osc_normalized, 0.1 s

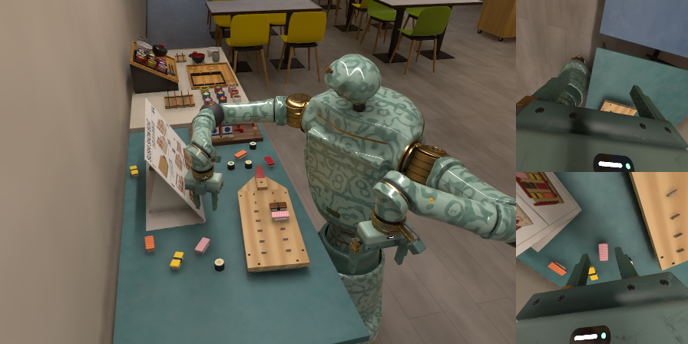R 520 -252 912, -1 1 -100, -58 81 1, 46. L 439 305 1031, 0 0 -100, 87 -50 0, 110. Base. Camera 1070 551 1713, -57 -59 -57, -72 69 1

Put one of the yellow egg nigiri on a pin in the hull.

[0.000, 0.000, 0.000, 0.000, 0.000, 0.000, 0.16, 0.000, 0.000, 0.000, 0.000, 0.000, 0.000, -1.00, 0.045, 0.077, 0.001]
